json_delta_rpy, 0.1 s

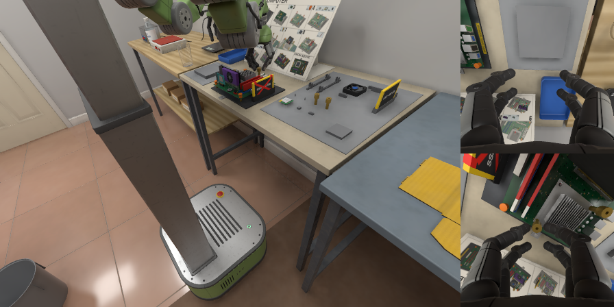R 457 110 873, 0 0 -100, -52 85 0, 20, tips 18 -18 147, 18 18 146, -18 18 146, -18 -18 146. L 456 392 943, 0 0 -100, 3 100 0, 72, tips 18 44 147, 18 -44 147, -18 -44 147, -18 44 147. Base. Camera -133 -555 1193, 37 65 -66, 80 -58 -13

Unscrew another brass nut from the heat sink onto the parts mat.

{"right": {"position": {"x": 0.6, "y": -4.0, "z": -0.2}, "rotation": {"roll": 0.0, "pitch": 0.0, "yaw": -12.6}}}
